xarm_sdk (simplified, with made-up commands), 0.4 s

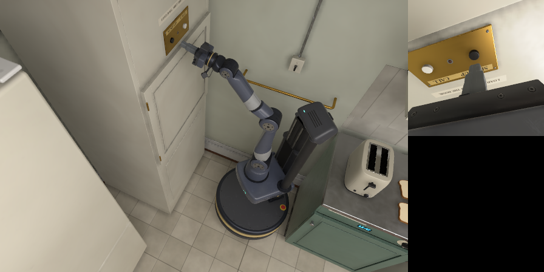R 410 -324 658, 69 -68 24, 70 71 1, 0. Camera 671 628 1389, -20 -53 -82, -94 34 1
arm.set_servo_cartesian([409.5, -324.0, 658.2, 1.4, 75.8, -43.3])
arm.set_gripper_position(0)

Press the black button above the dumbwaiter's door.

arm.set_servo_cartesian([416.4, -331.4, 660.2, 1.3, 75.8, -43.3])
arm.set_gripper_position(3)
